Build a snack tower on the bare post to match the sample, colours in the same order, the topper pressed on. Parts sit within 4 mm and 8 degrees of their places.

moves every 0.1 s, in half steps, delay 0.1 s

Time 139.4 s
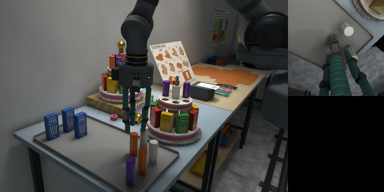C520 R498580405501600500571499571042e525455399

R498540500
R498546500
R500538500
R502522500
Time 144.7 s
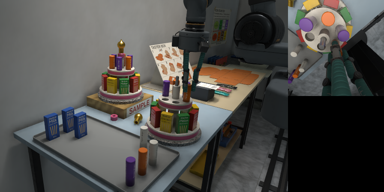C520 R545559443501600501559499581025e568436418

hold
hold
hold
hold
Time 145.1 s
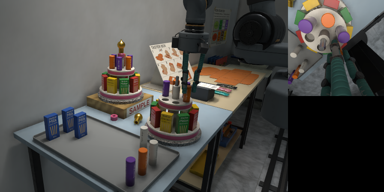C520 R544560443500600501559499581032e566436418

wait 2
R500478498
R497458493500502500510
R483456471500508500500
R465466445500516500500
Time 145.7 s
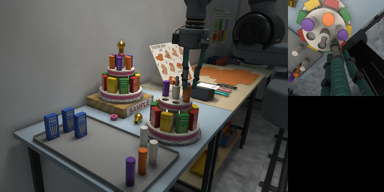C520 R544555442500600501560499580032e569435414

R451494429498522500500
R449524422498526500500
R449538422500526500500
R449540420500526500500
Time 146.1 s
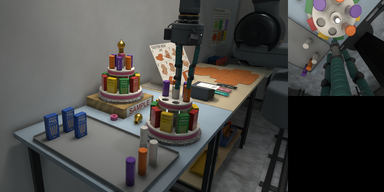C520 R535553428501600501571499570035e565435405

R449540418498526502500
R447540420498524502500
R449538422500524502500
R449538420500526502500
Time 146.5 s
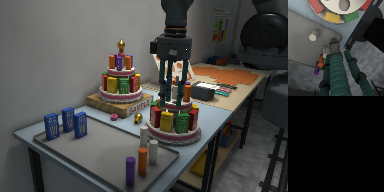C520 R524562411502600500583498555042e551439398

R449538420500526502500
R449538420497524504500
R450538424497524504500
R453538429500524502500
